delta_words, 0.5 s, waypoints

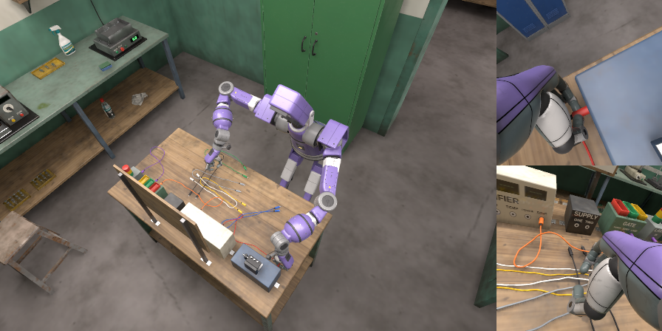R -313 1483 1050, 11 97 -22, -88 0 -47, 11, tips 17 28 106, 18 66 108, 7 44 74, -10 40 66. L 30 1575 501, -41 90 14, -75 -42 51, 0, tips 17 -36 105, 19 -56 107, 7 -45 63, -10 -43 56. Base. Camera 2427, -6 81 58, 100 8 0

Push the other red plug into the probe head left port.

R left 1 down 1 near 1 tipaway 0 open 1t500499500i500500500m500500499r500501499 L left 7 up 2 near 7 tipaway 0t504483490i504518486m500500500r500500500 B500500500
